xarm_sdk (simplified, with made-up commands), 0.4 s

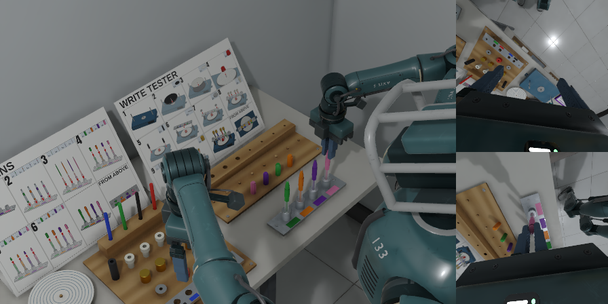R 280 -457 985, 0 0 -100, -83 56 0, 10. L 452 110 1203, 0 0 -100, 0 100 0, 110. Base. Camera 144 819 2134, 23 -71 -67, -96 -27 -4
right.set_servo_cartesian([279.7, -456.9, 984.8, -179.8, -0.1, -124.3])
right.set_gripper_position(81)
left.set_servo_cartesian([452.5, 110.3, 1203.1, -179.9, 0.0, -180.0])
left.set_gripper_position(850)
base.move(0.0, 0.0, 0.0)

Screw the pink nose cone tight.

right.set_servo_cartesian([279.8, -456.7, 984.8, -179.7, 0.0, -146.8])
right.set_gripper_position(51)
left.set_servo_cartesian([452.7, 110.3, 1203.1, -180.0, 0.0, -180.0])
